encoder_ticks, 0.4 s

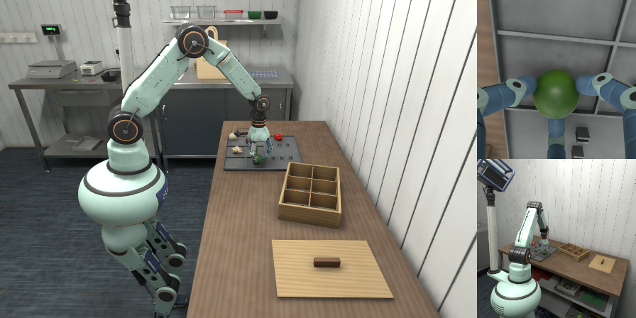R joints -17 32 102 -3 40 -44, 470 150 37, -1 -1 -100, 43 90 -1, 42, tips 0 -30 146, 25 15 146, -24 14 146. Torso joints 302. Base. Camera 405 -1005 673, -1 87 -49, 100 1 -1
1849,2418,3211,2011,2504,1543,42,0,-30,146,25,15,146,-24,14,146,302,0,0,2048

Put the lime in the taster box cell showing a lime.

1849,2391,3208,2013,2533,1541,26,0,-23,144,17,10,144,-18,10,144,302,0,0,2048
